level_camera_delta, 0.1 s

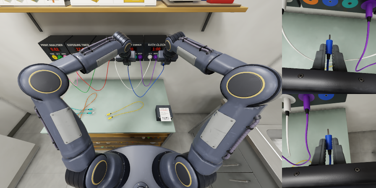R 155 361 579, 0 83 56, 100 0 0, 12. L -88 362 578, 0 83 56, 100 0 0, 12. Base. Head 0 50. Camera 740, 0 77 64, 100 0 0

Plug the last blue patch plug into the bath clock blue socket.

R499501499500500500488 L500500500500500500488
